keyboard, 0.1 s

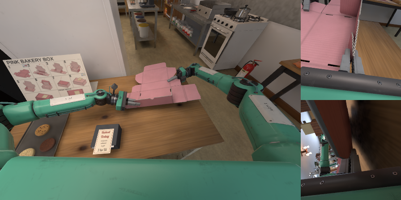R 138 490 568, -91 24 -34, 23 97 7, 2. L -73 485 362, 96 29 4, 4 1 -100, 5. Base. Camera 574, 0 78 62, 100 0 0

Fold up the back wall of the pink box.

R> a1 r3 s1 i5 q1 x2 L> d1 f1 x5
